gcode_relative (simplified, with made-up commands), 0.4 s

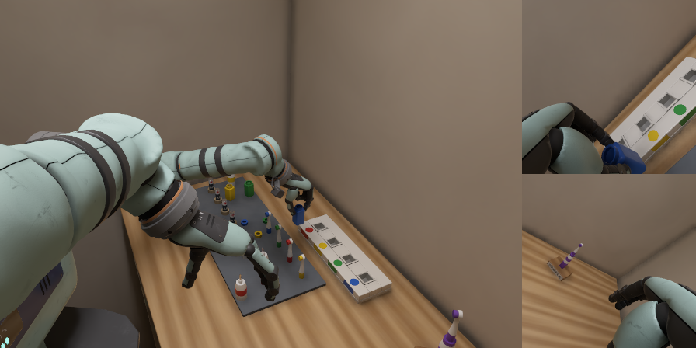R 342 33 1205, 0 0 -100, 100 0 0, 81, tips 13 -10 103, 18 89 104, 3 90 105. L 422 516 951, 0 0 -100, -84 -54 0, 10, tips 13 -24 104, 13 -55 105, 5 -38 53. Base. Camera 423 -310 1586, -10 84 -54, 99 10 -2

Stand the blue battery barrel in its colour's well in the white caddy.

T2 G91 G1 X83.3 Y-47.2 Z-9.9 A0.2 B-0.1 C-0.9 S0.0
